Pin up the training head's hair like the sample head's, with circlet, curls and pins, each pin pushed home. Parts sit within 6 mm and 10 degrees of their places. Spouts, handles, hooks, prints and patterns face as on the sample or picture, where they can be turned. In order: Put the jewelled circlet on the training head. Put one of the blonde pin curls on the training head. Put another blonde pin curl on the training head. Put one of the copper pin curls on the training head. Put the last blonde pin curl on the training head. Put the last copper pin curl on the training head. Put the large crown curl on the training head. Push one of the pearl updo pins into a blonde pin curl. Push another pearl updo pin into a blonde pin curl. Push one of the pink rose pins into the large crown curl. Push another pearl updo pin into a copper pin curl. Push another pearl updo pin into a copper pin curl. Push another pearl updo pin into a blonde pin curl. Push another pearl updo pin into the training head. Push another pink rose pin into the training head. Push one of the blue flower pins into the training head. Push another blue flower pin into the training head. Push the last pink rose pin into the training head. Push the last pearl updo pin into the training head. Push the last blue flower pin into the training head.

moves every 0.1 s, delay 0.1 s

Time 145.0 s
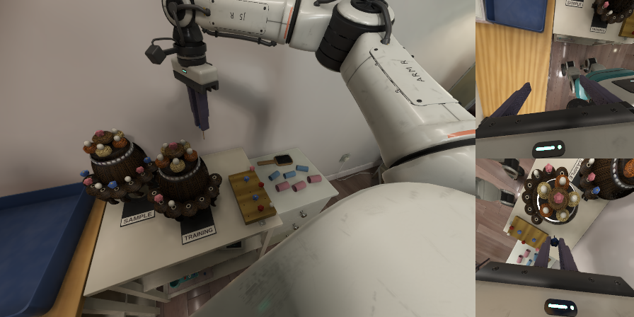C545 R472569355497600501433497574020e545511331 L416525216501600500584499554128e422483146 E466545

R460476480
R458487476500500501500
R456498473
R459511472
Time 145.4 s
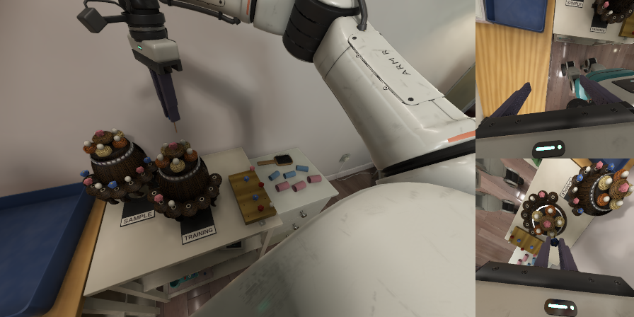C545 R455559346496600501433497574020e528507326 L416525216501600500584499554128e422483146 E466545

R463521471
R470530472500500500500
R478537473499500499500e482512494
R488543475499500499500
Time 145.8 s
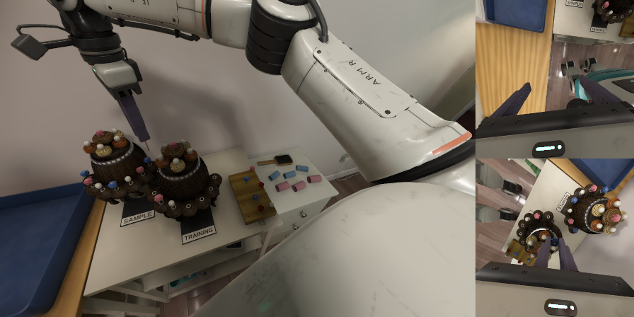C545 R438567334497600501433497574020e514510320 L416525216501600500584499554128e422483146 E466545

R495545478500500499500
R501543482500500498500
R503538486499500498500
R502527492
